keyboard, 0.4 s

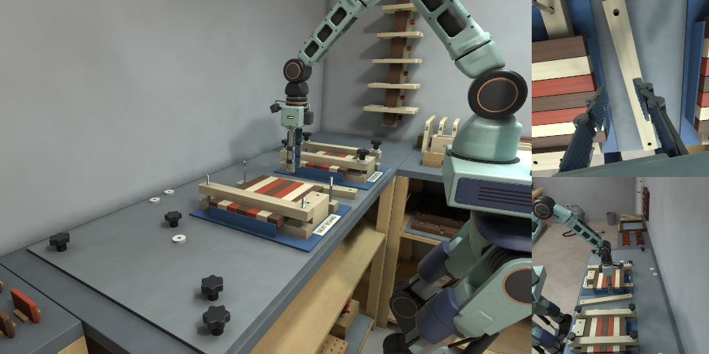R 89 297 1010, -1 100 0, 42 0 91, 44. Base. Camera 401, 0 32 95, 100 0 0

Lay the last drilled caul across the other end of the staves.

> d11 f15 w17
